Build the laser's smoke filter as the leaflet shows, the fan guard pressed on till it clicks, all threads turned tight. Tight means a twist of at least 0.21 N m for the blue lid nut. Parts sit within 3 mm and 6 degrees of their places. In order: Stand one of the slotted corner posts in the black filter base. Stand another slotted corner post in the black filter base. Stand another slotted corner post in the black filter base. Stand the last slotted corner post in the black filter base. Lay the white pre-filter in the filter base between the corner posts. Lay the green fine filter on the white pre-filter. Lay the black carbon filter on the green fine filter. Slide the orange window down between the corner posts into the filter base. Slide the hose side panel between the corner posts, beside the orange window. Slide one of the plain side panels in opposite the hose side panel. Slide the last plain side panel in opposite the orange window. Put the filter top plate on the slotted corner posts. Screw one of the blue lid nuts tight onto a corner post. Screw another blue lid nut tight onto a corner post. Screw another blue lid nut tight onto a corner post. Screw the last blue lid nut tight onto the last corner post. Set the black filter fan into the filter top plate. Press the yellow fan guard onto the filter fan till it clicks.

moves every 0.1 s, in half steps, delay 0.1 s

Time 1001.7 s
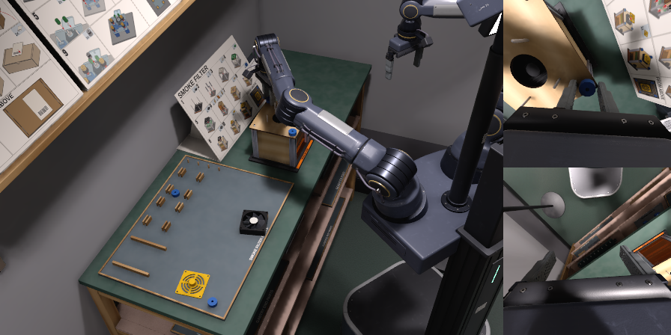C544 R610758616500600500414500449110e682690587 L500797637500600500434500575035e518745561

L501498497500384500500
L503500496500384500500
L501498497500386500500
L502498499500386500500e505500504
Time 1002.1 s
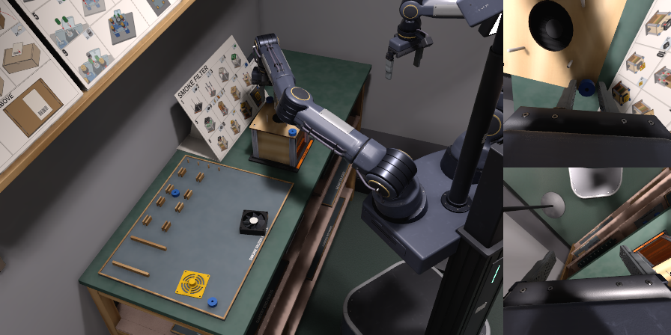C544 R610758616500600500414500449110e682690587 L500797637500600500400500502035e519744561

L502498499500386500500
L502498499500386500500
L501498497501386502500e502496499
L504498498503386501500
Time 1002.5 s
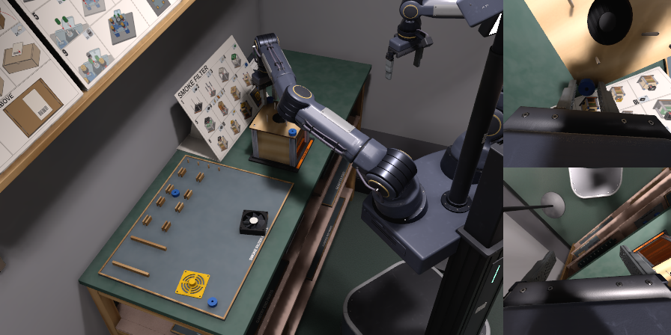C544 R610758616500600500414500449110e682690587 L500797637500600500431499428035e520743561

L501498497502386499500
L501498497500386500500
L502498499500388500500e505498504
L504498498500388500500
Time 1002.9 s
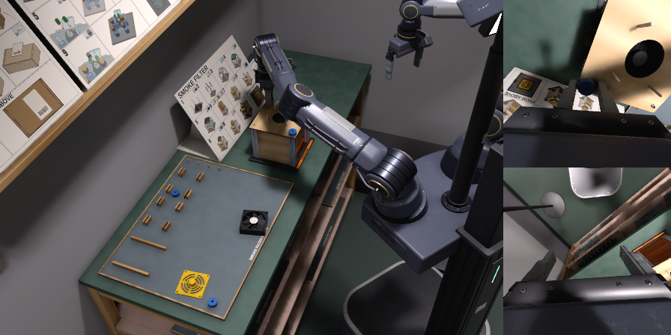C544 R610758616500600500414500449110e682690587 L500797637500600500505500400035e520741561

L501498497500386500500
L502498499501386502500e505496502
L502498499503388501500
L501498497502388499500
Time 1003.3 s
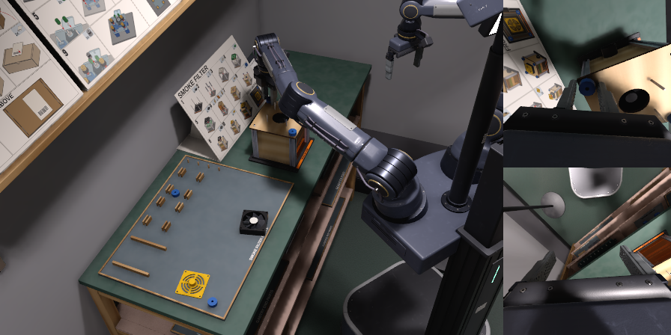C544 R610759616500600500414500449110e682690587 L500797637499600500577500436035e521740561

L503498496500386500500e505496504
L504498498500396500500
L502498499500434500500
L502498499501474502500
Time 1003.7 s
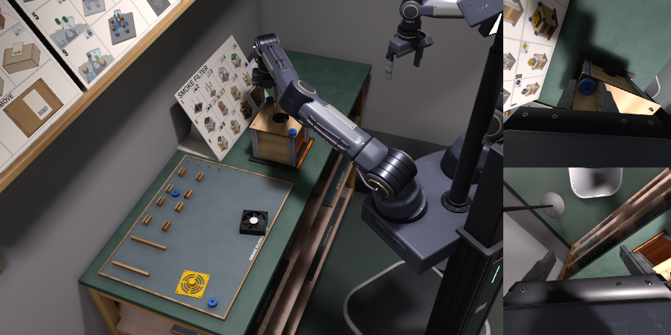C544 R610758616500600500414500449110e682690587 L500797637500600500600500500035e522739561

hold
L501498497500500500464
hold
hold
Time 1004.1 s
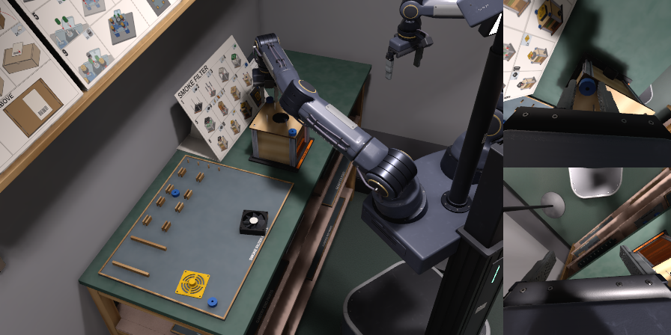C544 R610758616500600500414500449110e682690587 L500797637500600500600500502035e522739561

hold
hold
hold
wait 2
L501498497500546500500
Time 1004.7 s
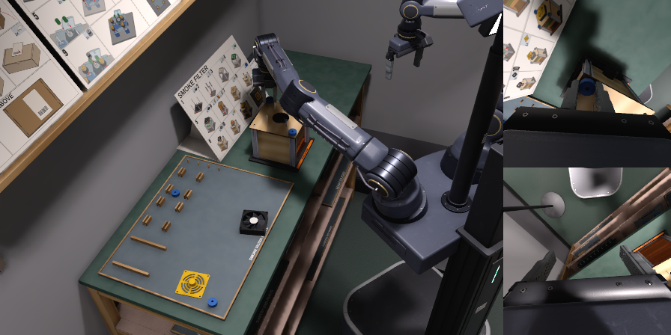C544 R610758616500600500414500449110e682690587 L500797637500600500600500502027e522739561

L501498497500592500500
L502498499500612500500e495514498
L502498499500614500500
L502498499500612500500
